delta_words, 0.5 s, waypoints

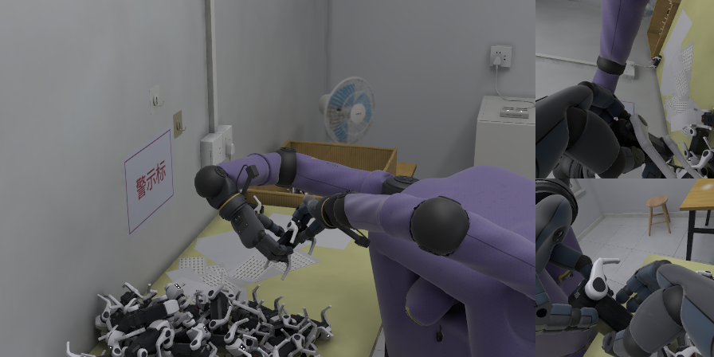R 25 763 1720, 79 58 22, 4 30 -95, 37, tips 17 13 106, 26 65 107, 7 65 107. L 54 736 1721, -65 72 25, -1 33 -94, 23, tips 17 -19 105, 26 -58 106, 7 -58 106. Camera 1778, 0 34 94, 100 1 0

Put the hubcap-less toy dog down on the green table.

R right 1 down 1 near 1 tipaway 0 close 29t502523495i500484495m500492498 L up 1 tipaway 0 close 15t503470489i500519491m500510497
